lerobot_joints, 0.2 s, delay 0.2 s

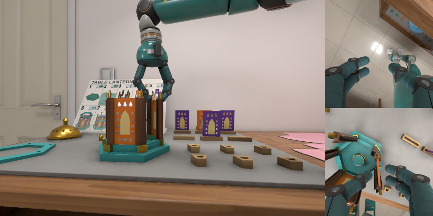R joints 136 61 -95 82 -67 94 -42, 558 -188 155, 0 -7 -100, -1 -100 7, 24, tips 0 -21 145, 12 20 147, -12 20 146. L joints 155 106 -91 122 -54 110 -37, 327 323 235, 0 0 -100, 0 -100 0, 35, tips 0 27 145, 12 -25 146, -12 -25 146. Torso joints 402. Base. Head -25 0. Camera 180 -38 122, 91 -42 0, -42 -91 0
{"right_j1.pos": 135.9, "right_j2.pos": 61.0, "right_j3.pos": -95.5, "right_j4.pos": 82.3, "right_j5.pos": -67.2, "right_j6.pos": 93.7, "right_j7.pos": -42.2, "right_grip.pos": 19, "right_thumb_x.pos": 0.0, "right_thumb_y.pos": -21.1, "right_thumb_z.pos": 145.3, "right_index_x.pos": 11.5, "right_index_y.pos": 19.7, "right_index_z.pos": 146.6, "right_middle_x.pos": -11.5, "right_middle_y.pos": 19.8, "right_middle_z.pos": 146.3, "left_j1.pos": 155.0, "left_j2.pos": 105.5, "left_j3.pos": -91.4, "left_j4.pos": 122.2, "left_j5.pos": -53.6, "left_j6.pos": 110.2, "left_j7.pos": -36.7, "left_grip.pos": 28, "left_thumb_x.pos": 0.0, "left_thumb_y.pos": 26.8, "left_thumb_z.pos": 145.3, "left_index_x.pos": 11.5, "left_index_y.pos": -25.5, "left_index_z.pos": 146.3, "left_middle_x.pos": -11.5, "left_middle_y.pos": -25.5, "left_middle_z.pos": 146.3, "t1.pos": 402.1, "forward.pos": 0.0, "left.pos": 0.0, "turn_left.pos": 0.0, "pan.pos": -24.6, "tilt.pos": 0.0}

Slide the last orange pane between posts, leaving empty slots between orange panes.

{"right_j1.pos": 138.8, "right_j2.pos": 66.2, "right_j3.pos": -92.8, "right_j4.pos": 80.0, "right_j5.pos": -66.7, "right_j6.pos": 101.1, "right_j7.pos": -52.3, "right_grip.pos": 19, "right_thumb_x.pos": 0.0, "right_thumb_y.pos": -21.2, "right_thumb_z.pos": 145.3, "right_index_x.pos": 11.5, "right_index_y.pos": 19.8, "right_index_z.pos": 146.5, "right_middle_x.pos": -11.5, "right_middle_y.pos": 19.9, "right_middle_z.pos": 146.3, "left_j1.pos": 155.0, "left_j2.pos": 105.4, "left_j3.pos": -91.4, "left_j4.pos": 122.2, "left_j5.pos": -53.5, "left_j6.pos": 110.2, "left_j7.pos": -36.6, "left_grip.pos": 28, "left_thumb_x.pos": 0.0, "left_thumb_y.pos": 27.5, "left_thumb_z.pos": 145.3, "left_index_x.pos": 11.5, "left_index_y.pos": -26.0, "left_index_z.pos": 146.1, "left_middle_x.pos": -11.5, "left_middle_y.pos": -26.0, "left_middle_z.pos": 146.1, "t1.pos": 402.1, "forward.pos": 0.0, "left.pos": 0.0, "turn_left.pos": 0.0, "pan.pos": -24.6, "tilt.pos": 0.0}
